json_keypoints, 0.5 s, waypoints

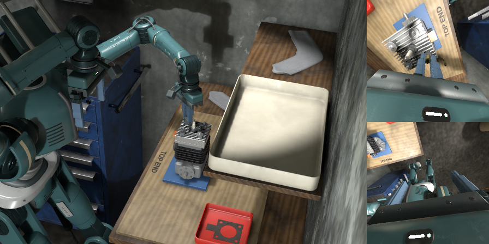R 311 -166 527, 0 0 -100, 0 -100 0, 110. L 441 285 220, 1 0 -100, -76 65 -1, 13. Base. Camera 799 -1071 1240, -21 77 -60, 96 29 3
{"right": {"points": [310.9, -166.5, 647.0, 311.0, -101.5, 527.0, 310.9, -231.5, 527.0]}, "left": {"points": [440.4, 284.9, 339.9, 428.6, 295.4, 219.8, 453.7, 274.0, 220.0]}, "base": [0.0, 0.0, 0.000]}

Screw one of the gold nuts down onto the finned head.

{"right": {"points": [311.0, -166.5, 647.1, 311.1, -101.5, 527.1, 311.0, -231.5, 527.1]}, "left": {"points": [439.9, 285.8, 340.5, 443.8, 294.6, 220.5, 439.0, 275.2, 220.6]}, "base": [0.0, -0.1, 0.000]}
